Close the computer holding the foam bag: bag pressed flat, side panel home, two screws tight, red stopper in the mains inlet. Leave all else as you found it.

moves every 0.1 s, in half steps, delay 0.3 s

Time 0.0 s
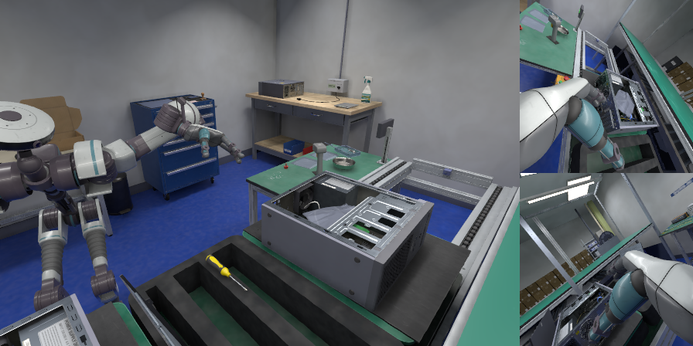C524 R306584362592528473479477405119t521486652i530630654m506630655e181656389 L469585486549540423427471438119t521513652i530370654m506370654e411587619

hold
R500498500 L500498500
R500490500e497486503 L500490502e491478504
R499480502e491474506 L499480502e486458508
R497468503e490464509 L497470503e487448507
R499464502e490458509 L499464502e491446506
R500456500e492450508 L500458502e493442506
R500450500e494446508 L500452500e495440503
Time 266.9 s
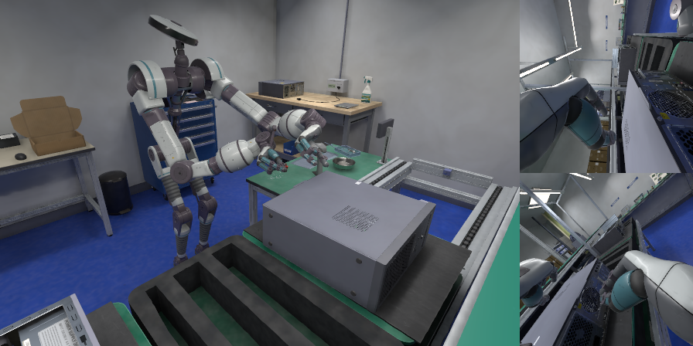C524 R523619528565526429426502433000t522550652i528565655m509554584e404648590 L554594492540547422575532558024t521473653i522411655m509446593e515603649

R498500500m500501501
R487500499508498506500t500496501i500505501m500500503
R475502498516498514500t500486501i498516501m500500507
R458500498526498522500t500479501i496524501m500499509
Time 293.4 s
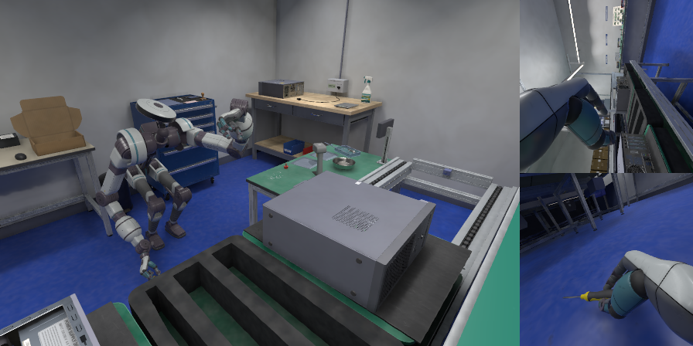C524 R326857623574562475468500405008t522539653i524577655m509556578e224750708 L472594569540547421575532557024t521473653i522411655m509446593e463655701

R500494500 L500502500
R500492500e501492504 Le499498502
R500490500e504490507
R500486498e506488509 Le497494505
R500486500e505488511 Le497496505
R500482500e504484509 Le498494507
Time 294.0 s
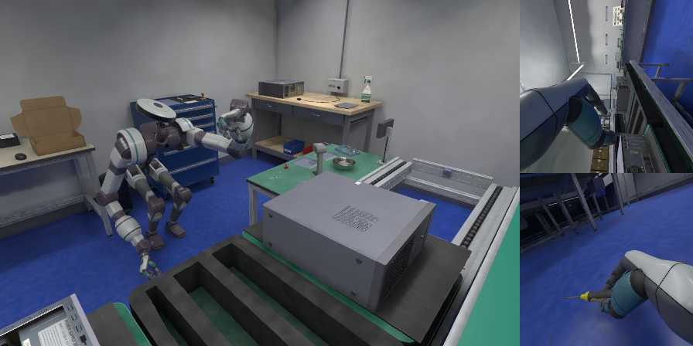C524 R326856623575562475468500405008t522539653i524577655m509556578e225748708 L472594569540547421575532557024t521473653i522411655m509446593e462654702

R500480502e504482509 Le496494507
R500478500e504480509 Le496492507
R502476500e504480509 L500502500e494492510
R501472498e504476509 Le494492510
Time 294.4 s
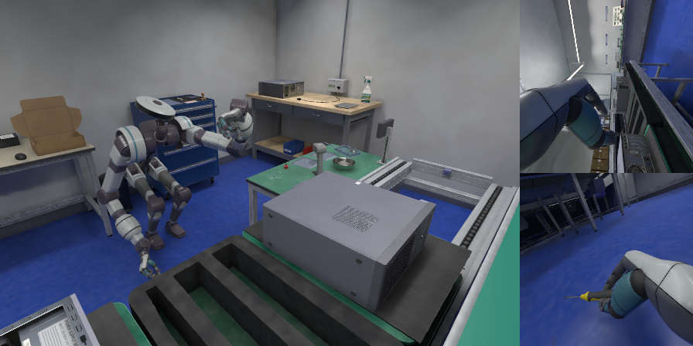C524 R326852622574562475468500405008t522539653i524577655m509556578e225745711 L472594569540547421575532557024t521473653i522411655m509446593e462653703

R500470500e504474509 Le492488510
R500470500e504472509 Le492488510
R500468500e504470509 Le493486512
R500466500e504468509 Le491486513
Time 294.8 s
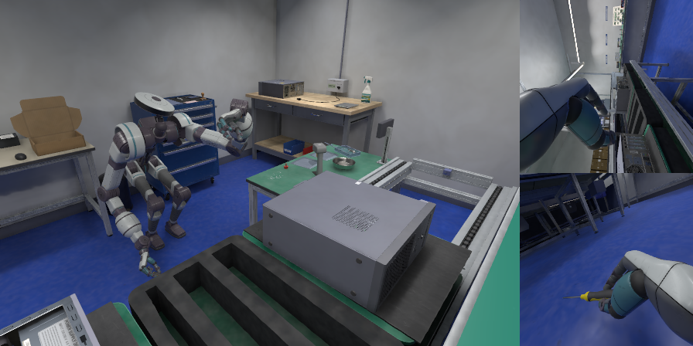C524 R326847622575562475468500405008t522539653i524577655m509556578e226740713 L472594569540547421575532557024t521473653i522411655m509446593e460651705

R500464500e504466509 L500502500e491484513
R500462500e504464509 Le489484513
R500460500e504464509 Le489482513
R500460500e504462509 Le489482515
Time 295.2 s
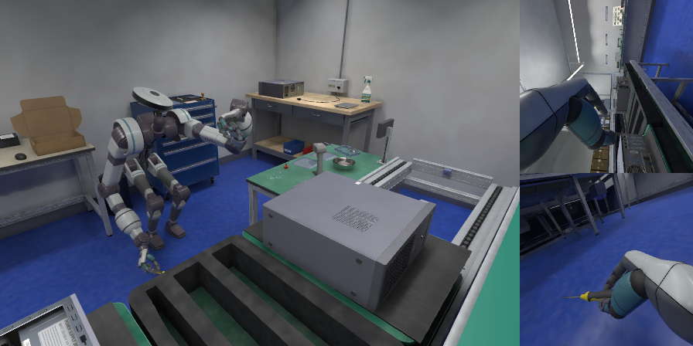C524 R326840622575562475468500405008t522539653i524577655m509556578e227734714 L472594569540547421575532557024t521473653i522411655m509446593e458648708

R500458500e505462511 Le489482515
R500456500e505462513 Le489482513
R500456500e505462513 Le489482513
R500454500500500498500e505462513 Le489480513
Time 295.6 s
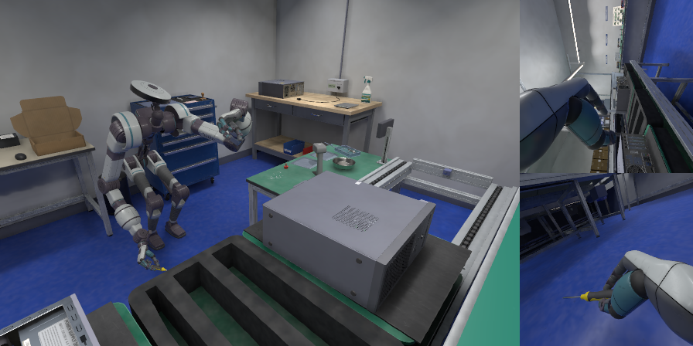C524 R326831622575562475468500405008t522539653i524577655m509556578e228726717 L472595569540547421575532557024t521473653i522411655m509446593e456644711

R500454500e505460513 Le489480513
R500454500e506460515 Le489480513
R500452500e506460515 Le489480513
R500454500e503460514 Le489480513
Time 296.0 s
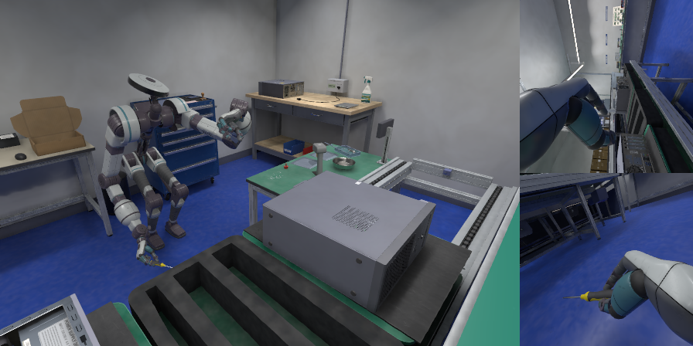C524 R327822622575561475469500405008t522539653i524577655m509556578e229717720 L472595569540547421575532557024t521473653i522411655m509446593e454640713

R500458500e504462509 Le488480511
R500458500e504462509 Le488480511
R500458500t504522493e505462511 Le488480511
R500458500e505462511 Le490480511
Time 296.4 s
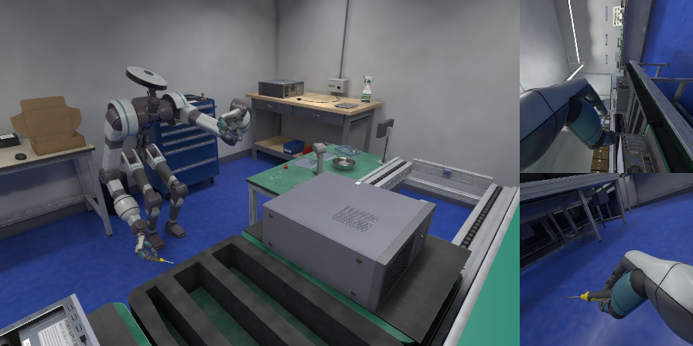C524 R327812622575561475469500405008t522539653i524577655m509556578e231709722 L472595569540547421575532557024t521473653i522411655m509446593e451636716

R500458502e505462511 Le490482511
R500458500e505462513 L498500500e490480511
R500458500e504464509 L498500500e490480511
R500458500e505464511 Le490480509
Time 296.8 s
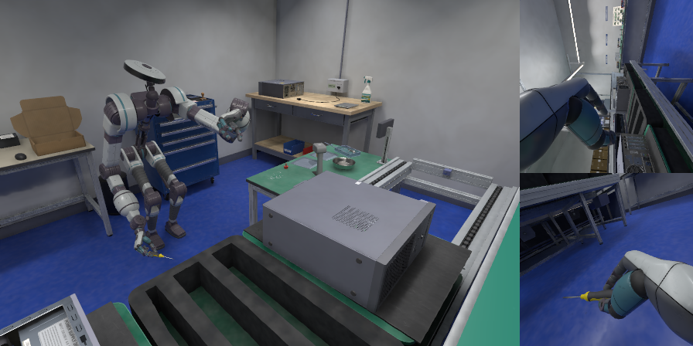C524 R327803622575561475468500405008t522539653i524577655m509556578e232701725 L472595569540547421575532557024t521473653i522411655m509446593e449632718

R500460500e505464511 Le490480509
R500460500e507464511 Le490480509
R500458500e504464509 Le490480509
R500458500e505464511 Le490480509
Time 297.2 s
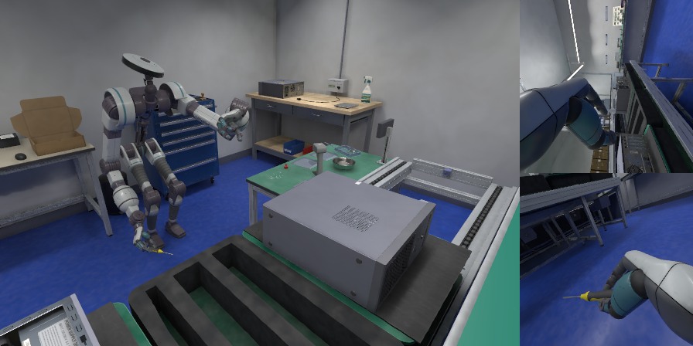C524 R327794622575561475468500405008t522539653i524577655m509556578e233694727 L472594569540547421575532557024t521473653i522411655m509446593e447627720

R500458498e507464511 Le490480509
R502460500e506464509 Le490478509
R502460500e507464511 Le487478507
R500458500e507462511 Le487478507
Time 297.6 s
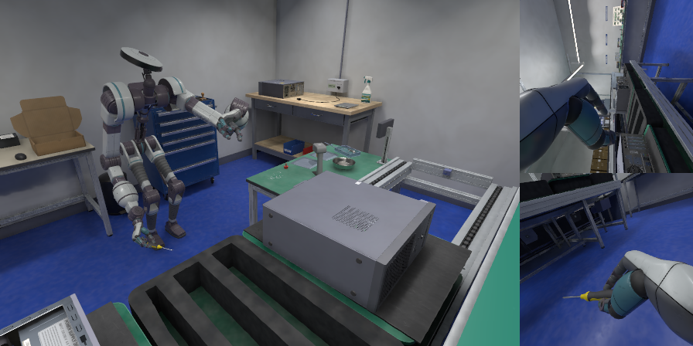C524 R326786622575561475468500405008t522539653i524577655m509556578e234686730 L472594569540547421575532557024t521473653i522411655m509446593e445623722

R500458500e506462507 Le487476507
R500460500e505462503 Le487474507
R500464500e502462501 Le486474508
R500466500e502462500 Le486474508
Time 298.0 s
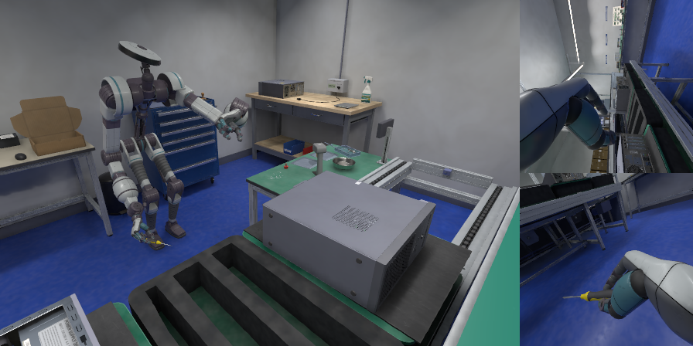C524 R327777622575561475468500405008t522539653i524577655m509556578e236678732 L472595569540547421575532557024t521473653i522411655m509446593e442618723

R500466500e501462496 L498500500e485472506
R500468500e501464498 Le485472506
R500470500e502470501 Le486476503
R500474502e506474507 L500500500e488480503
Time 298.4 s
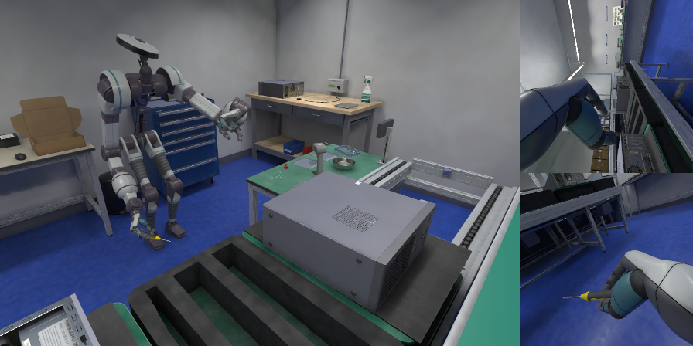C524 R327769622575561475468500405008t522539653i524577655m509556578e236670732 L472595569540547421575532557024t521473653i522411655m509446593e439613725

R500474502e506476507 Le488480503
R500476500e505476505 Le490478502
R498480499e503480503 Le490482502
R500482498e503482503 L500496500e490484502
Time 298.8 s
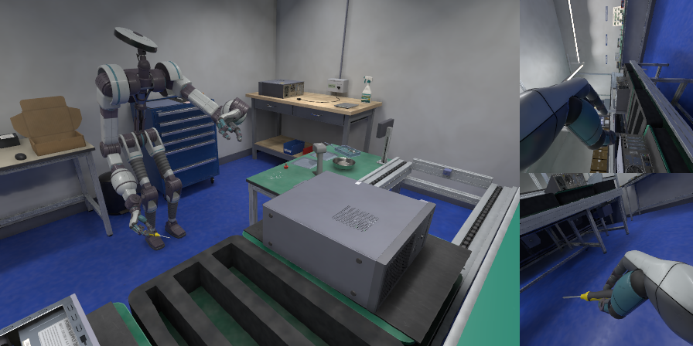C524 R327763622575561475469500405008t522539653i524577655m509556578e237664732 L472595569540547421576532557024t521473653i522411655m509446593e436608726

R500482500e503484505 Le492486500
R500484500e503486505
R498488500e503490505
R500492500e503492505 L500496500
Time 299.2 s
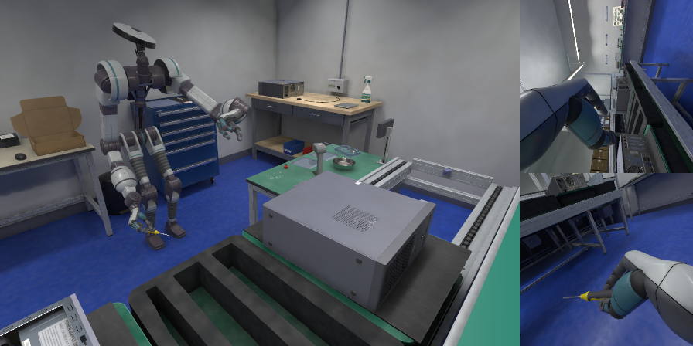C524 R326759622575561475469500405008t522539653i524577655m509556578e238660733 L472595569540547421575532557024t521473653i522411655m509446593e434604726

R500496502e503494505
R500496500e503496503
R498498500500500502500e503498503
Re500500502
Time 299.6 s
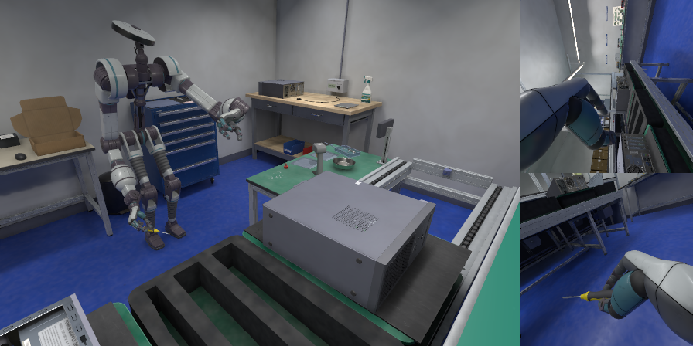C524 R326757623575561475468500405008t522539653i524577655m509556578e238659734 L472594569540547421575532557024t521473653i522411655m509446593e433603726

hold
R502498500
hold
hold
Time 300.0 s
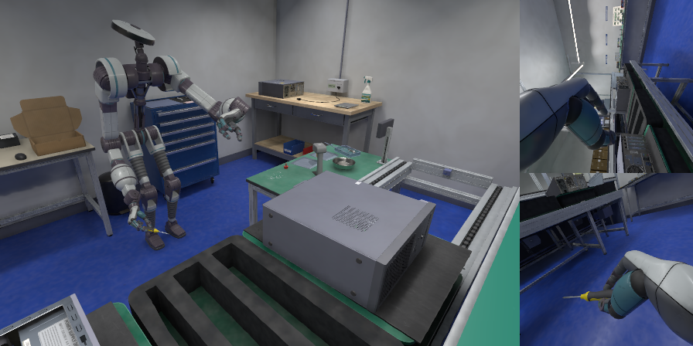C524 R326757623574562475468500405008t522539653i524577655m509556578e238658734 L472594569540547421575532557024t521473653i522411655m509446593e433603726

Re484500486
Re470498473
Re467496467
Re466496463
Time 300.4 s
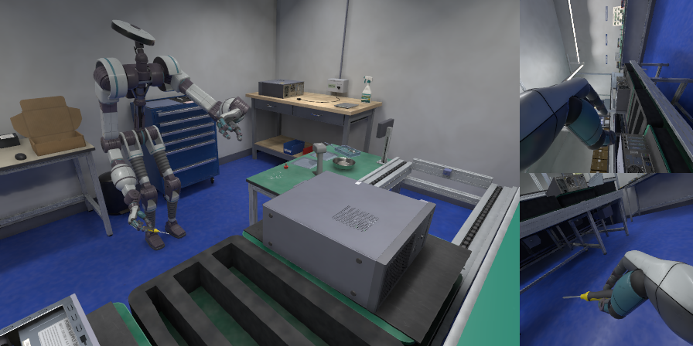C524 R326757623574562475468500405008t522539653i524577655m509556578e237658733 L472594569540547421575532557024t521473653i522411655m509446593e433603726

Re462496458
Re461494454
R503492495e463494454
R510474489e464492458
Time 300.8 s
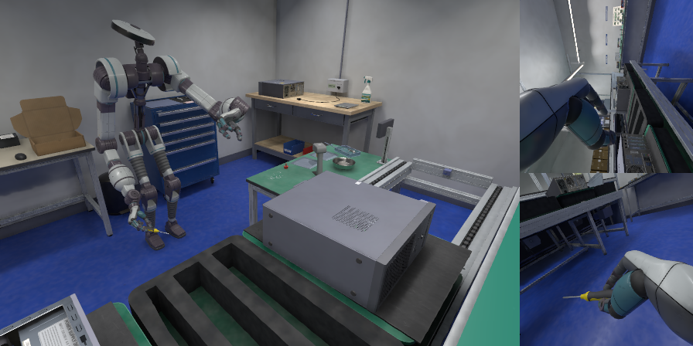C524 R326757623574562475468500405008t522539653i524577655m509556578e230657726 L472594569540547421575532557024t521473653i522411655m509446593e433603726

R518454483e473492476
R528430472e480492487
R532414465e476490477
R536406462e468488457
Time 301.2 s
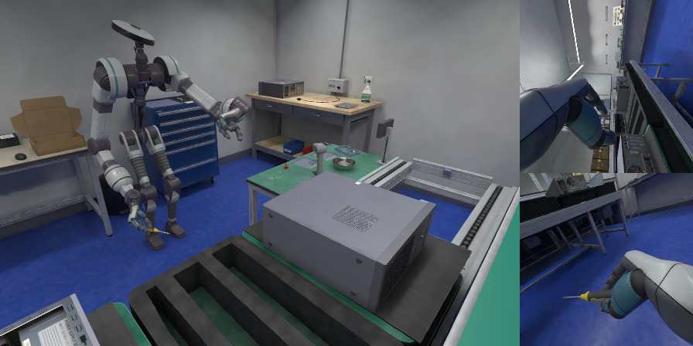C524 R327754621574562475468500405008t522539653i524577655m509556578e223656718 L472594569540547421575532557024t521473653i522411655m509446593e433603726

R536404464
R536406464
R536406464
R538404461
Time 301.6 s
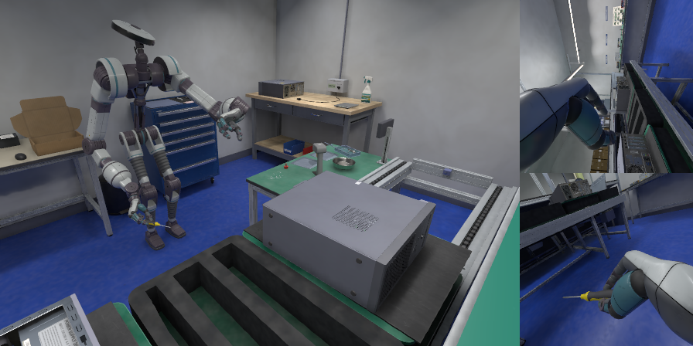C524 R334736614574562475468500405008t522539653i524577655m509556578e217654710 L472594569540547421575532557024t521473653i522411655m509446593e433602726

R540406463
R542408464500502498500
R549410467500504498500
R554412468500506500500e535512460
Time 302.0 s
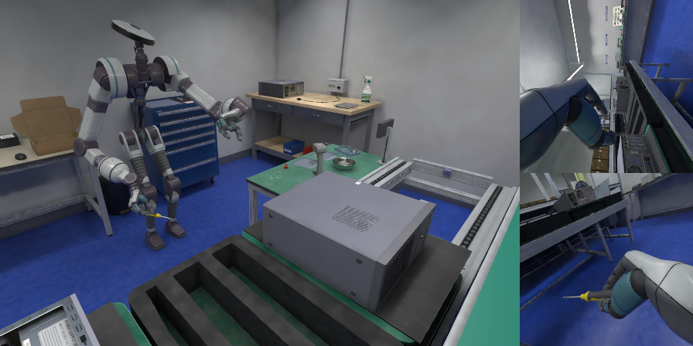C524 R342716607574562475468500405008t522539653i524577655m509556578e213651696 L472594569540547421575532557024t521473653i522411655m509446593e433602726

R558412469500508500500
R560414470500510500500
R560414470500510500500e568526476
R560416470500510500500e579528488
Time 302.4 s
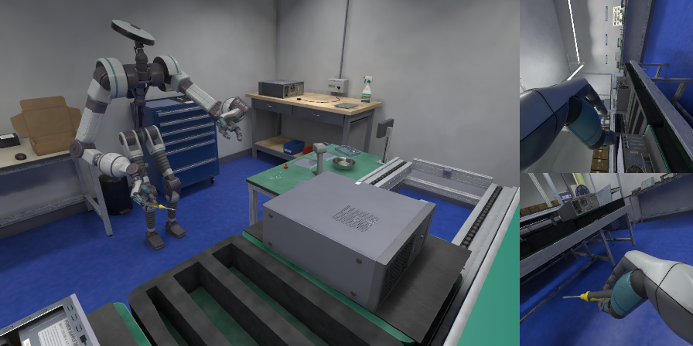C524 R352697600574562473465500406008t522539653i524577655m509556578e220653687 L472594569540547421575532557024t521473653i522411655m509446593e433602726

R561416472500510500500t505521493e582526483
R560414470500510500500e584520472
R561416472500508500500
R560414470500510500500
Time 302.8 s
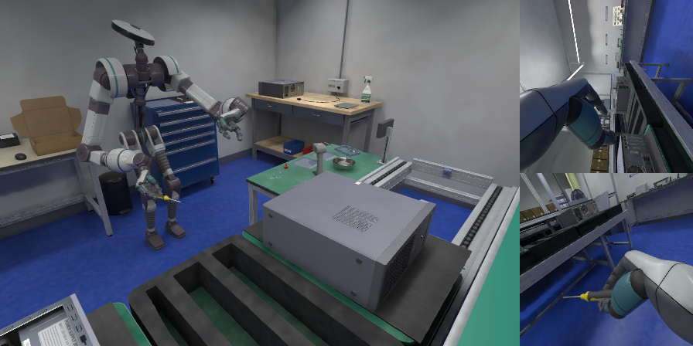C524 R365679593572562467458500409008t522539653i524577655m509556578e235659682 L472594569540547421575532557024t521473653i522411655m509446593e433602726

R560414470500510500500
R558414470500510500500
R561416472500510500500
R560416470500510498500t502521493i504478492
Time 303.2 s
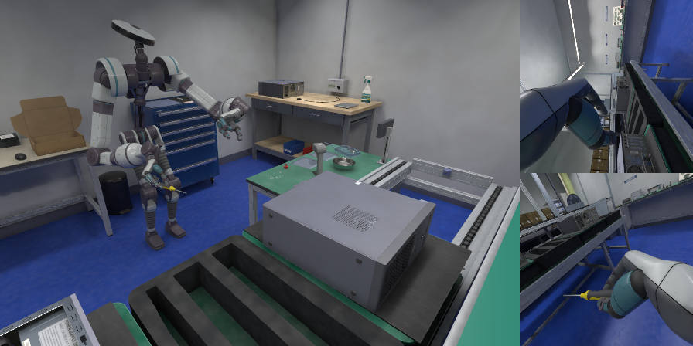C524 R377661587569562463452500412007t524539653i523577655m509556578e255661675 L472594569540547421575532557024t521473653i522411655m509446593e433602726

R560414470498510499500e598484454
R558414470498510500500e593474443
R558414470500510500500e595470444
R561416472500510500500
